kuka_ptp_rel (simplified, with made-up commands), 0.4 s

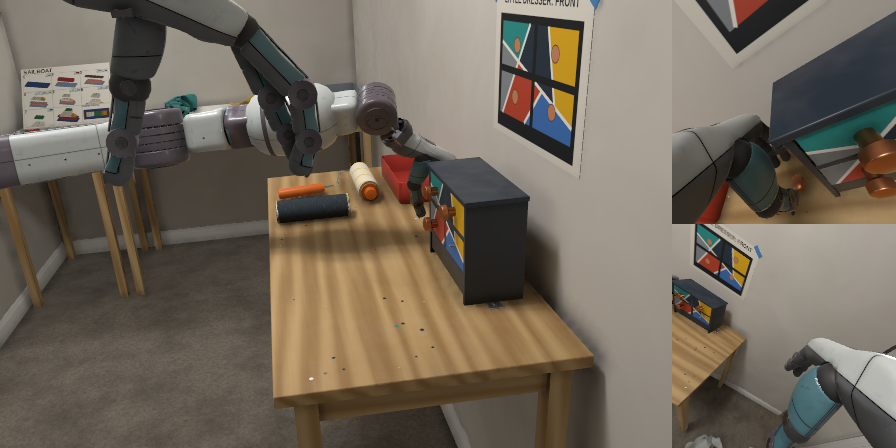R joints 148 57 -72 111 84 -97 52, 687 -249 414, 0 0 -100, 100 0 0, 119, tips 21 -14 152, 30 130 154, 6 130 155. L joints 120 39 -77 50 63 -61 29, 1051 447 77, 0 1 -100, -97 -25 0, 46, tips 22 -25 154, 34 -91 155, 9 -91 154. Torso joints 276. Base. Camera 749 -716 536, 7 92 -38, 99 -10 -7

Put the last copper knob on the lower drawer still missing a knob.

L: PTP_REL {A1 -2.53, A2 -0.62, A3 0.62, A4 -1.10, A5 -0.70, A6 2.58, A7 0.25}
L: GRIP(45.5)
